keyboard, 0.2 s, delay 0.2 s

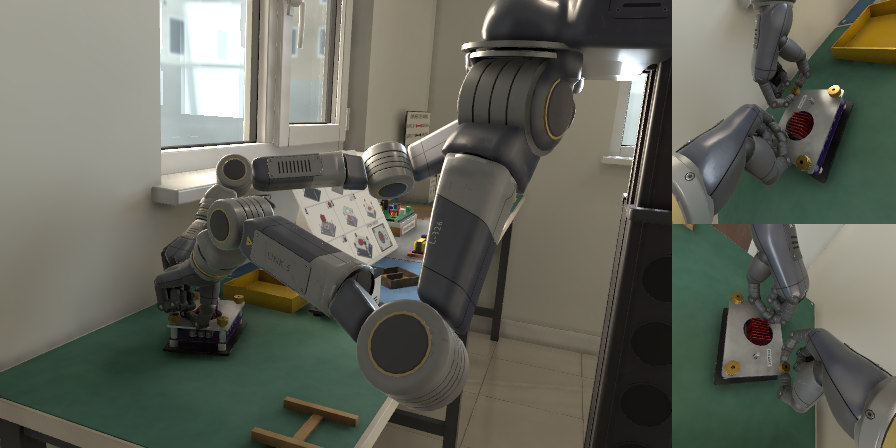R -228 345 924, 0 100 0, -54 0 -84, 6, tips 12 32 105, 24 62 107, 7 45 70, -10 42 62, -22 40 56. L -205 348 820, -9 99 8, 73 12 -68, 0, tips 17 -41 104, 20 -51 106, 7 -45 63, -10 -43 56, -22 -42 51. Base. Camera 386, 1 21 98, 100 -5 0

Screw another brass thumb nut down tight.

R> x6 thumb 7 9 -3 index -5 -9 -4
